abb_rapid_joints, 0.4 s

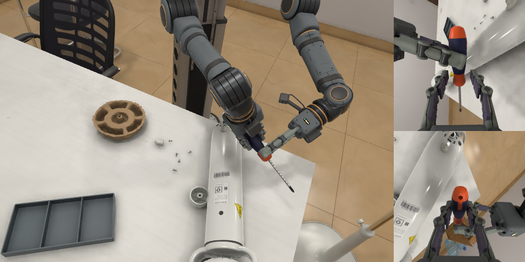R joints 28 -4 68 26 -97 -6, 550 -78 163, -6 48 -87, -18 86 49, 30. L joints 30 -8 45 57 -68 14, 587 -55 146, 17 -86 -48, -41 38 -83, 50. Torso joints 847. Camera 916 -405 683, -61 27 -74, 32 95 9
T_ROB_R: MoveAbsJ [28.1,-3.6,67.6,26.1,-97.4,-6.5], vmax, fine, tool0;
T_ROB_R: g_MoveTo 30.3;
T_ROB_L: MoveAbsJ [30.0,-7.9,44.8,57.4,-68.2,13.5], vmax, fine, tool0;
T_ROB_L: g_MoveTo 49.7;
Set_torso [847.5];

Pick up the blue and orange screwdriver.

T_ROB_R: g_MoveTo 0.0;
T_ROB_L: MoveAbsJ [29.6,-7.9,45.3,57.4,-68.1,13.9], vmax, fine, tool0;
T_ROB_L: g_MoveTo 6.3;
